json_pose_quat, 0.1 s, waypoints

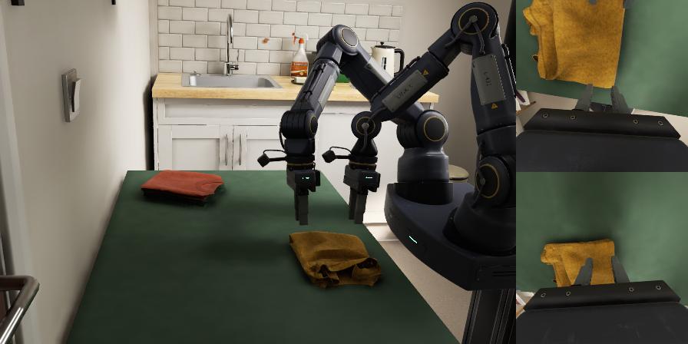R 448 11 77, -6 17 -98, -2 -99 -17, 34. L 312 12 77, 7 17 -98, -1 -98 -17, 34. Base. Camera 726 1060 551, -15 -94 -32, -99 14 4
{"right": {"position": [0.448, 0.011, 0.077], "rotation": [0.085, -0.996, 0.006, 0.030], "gripper": 0.034}, "left": {"position": [0.312, 0.012, 0.077], "rotation": [0.087, -0.996, 0.010, -0.035], "gripper": 0.034}, "base": [0.000, 0.000, 0.000]}

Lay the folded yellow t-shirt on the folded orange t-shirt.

{"right": {"position": [0.449, -0.001, 0.067], "rotation": [0.079, -0.996, 0.007, 0.032], "gripper": 0.031}, "left": {"position": [0.311, 0.001, 0.067], "rotation": [0.080, -0.996, 0.011, -0.032], "gripper": 0.031}, "base": [0.001, 0.000, -0.001]}
